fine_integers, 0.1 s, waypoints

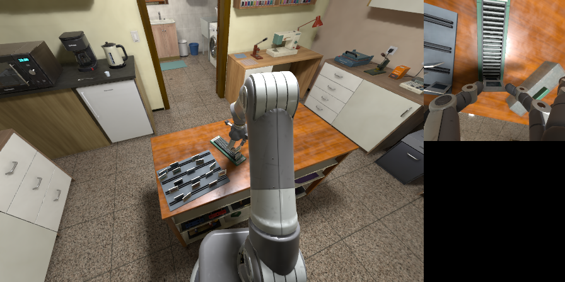R 632 -48 120, 6 -9 -99, 57 -81 11, 45, tips 0 -35 175, 30 126 156, 0 33 178, -30 126 156. Camera 20 151 833, 68 -5 -73, -7 -100 0
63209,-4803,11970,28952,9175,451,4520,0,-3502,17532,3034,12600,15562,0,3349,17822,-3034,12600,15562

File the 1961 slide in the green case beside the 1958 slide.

62972,-4516,10866,28400,9137,696,3041,0,-2859,17368,3034,12557,15605,0,2324,17607,-3034,12557,15605
